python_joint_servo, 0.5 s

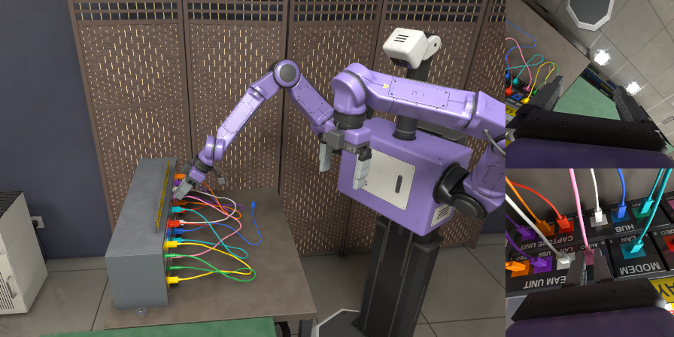R joints 151 25 -10 104 -75 -21 82, 584 -469 147, 53 -30 -79, 50 86 0, 18. L joints 151 23 65 88 5 -120 97, 417 74 409, 0 0 -100, 0 100 0, 94. Torso joints 751. Camera 1051 575 821, -53 -71 -46, -81 59 1
right.servo_j([2.641, 0.428, -0.179, 1.808, -1.303, -0.361, 1.426])
right.gripper.move(0.018)
left.servo_j([2.630, 0.407, 1.129, 1.538, 0.081, -2.100, 1.685])
left.gripper.move(0.094)
torso.move(0.751)

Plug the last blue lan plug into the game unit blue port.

right.servo_j([2.730, 0.411, -0.194, 1.877, -1.275, -0.388, 1.419])
left.servo_j([2.633, 0.412, 1.130, 1.545, 0.080, -2.098, 1.686])
